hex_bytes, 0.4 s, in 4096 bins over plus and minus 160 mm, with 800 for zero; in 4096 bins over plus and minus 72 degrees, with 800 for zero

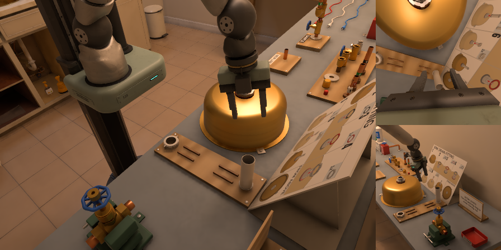R 112 406 485, 15 98 -14, 96 -17 -21, 58. Camera 584, -7 67 74, 100 10 0

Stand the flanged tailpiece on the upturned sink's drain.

4DA8158947A979C40084B
